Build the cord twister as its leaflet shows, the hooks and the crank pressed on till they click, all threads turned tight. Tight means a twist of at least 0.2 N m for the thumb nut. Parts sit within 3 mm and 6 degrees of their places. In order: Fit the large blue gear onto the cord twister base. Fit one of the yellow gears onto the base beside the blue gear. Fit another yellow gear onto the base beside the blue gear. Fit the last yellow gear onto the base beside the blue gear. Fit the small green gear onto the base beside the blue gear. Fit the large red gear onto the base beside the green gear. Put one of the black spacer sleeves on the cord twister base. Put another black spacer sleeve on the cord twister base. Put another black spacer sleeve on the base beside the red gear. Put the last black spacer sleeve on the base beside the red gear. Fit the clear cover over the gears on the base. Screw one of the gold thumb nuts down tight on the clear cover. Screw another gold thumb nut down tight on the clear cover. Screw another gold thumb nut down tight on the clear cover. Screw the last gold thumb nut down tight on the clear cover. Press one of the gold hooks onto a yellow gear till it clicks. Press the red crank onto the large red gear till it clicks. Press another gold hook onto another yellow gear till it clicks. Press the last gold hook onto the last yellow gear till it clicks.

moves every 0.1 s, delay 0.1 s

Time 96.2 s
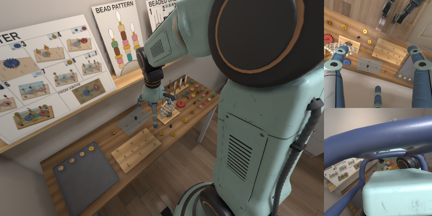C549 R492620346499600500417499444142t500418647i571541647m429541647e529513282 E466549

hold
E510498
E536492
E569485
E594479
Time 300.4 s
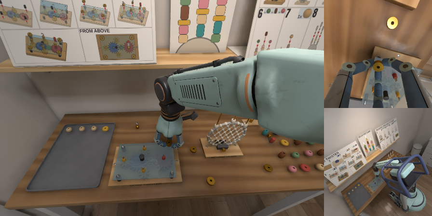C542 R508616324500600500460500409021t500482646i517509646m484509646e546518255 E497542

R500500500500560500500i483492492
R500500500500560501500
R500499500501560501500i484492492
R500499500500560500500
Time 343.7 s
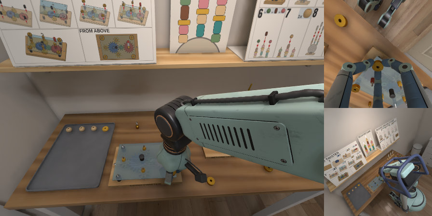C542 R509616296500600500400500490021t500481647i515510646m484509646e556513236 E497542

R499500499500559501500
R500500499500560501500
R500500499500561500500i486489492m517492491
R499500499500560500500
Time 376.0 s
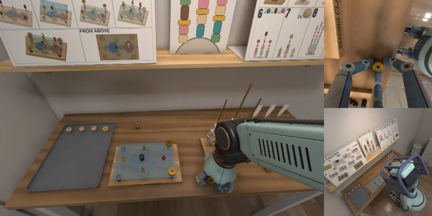C542 R543627293500600500471500404026t500480647i519511647m481511647e555511226 E497542

Rt500501499i498499499m502499499
Rt500505497i493496496m507496496
Rt500509496i488493494m512493494
Rt500512495i486492493m514492493
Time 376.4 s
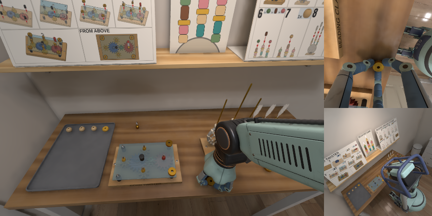C542 R543627293500600500471500404022t500482646i517510647m483510646e555511226 E497542

R500496500t500511495i486492493
R500488500i487492493
R493480503500498500500
R481474508500495500500
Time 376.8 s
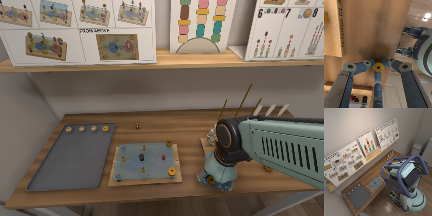C542 R542624293500600500471500404021t500483646i516510646m483510646e556511225 E497542

R470473513500492500500
R463476515500490500500
R458479516500489500500
R456481516500489500500
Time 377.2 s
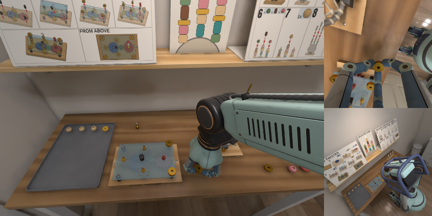C542 R526612300501600500485501401021t500483646i516510646m483510646e558511228 E497542

R456484515499489501500
R454487515499488501500
R454490516500489501500
R454493516500489501500
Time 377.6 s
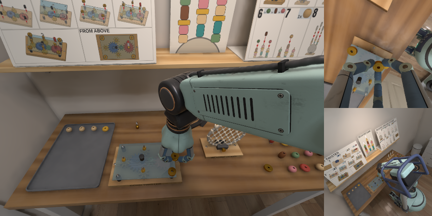C542 R509606305501600500501500400021t500483646i516510646m483510646e555513237 E497542

R452495516500488501500
R452498516500488501500
R454501516500489501500
R454504516500489501500
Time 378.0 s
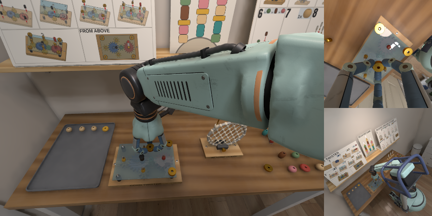C542 R486604313501600499520499402021t500483646i516510646m483510646e542518253 E497542

R454507516501489501500
R455509516501489501500
R462511514500490501500
R472513510500493500500
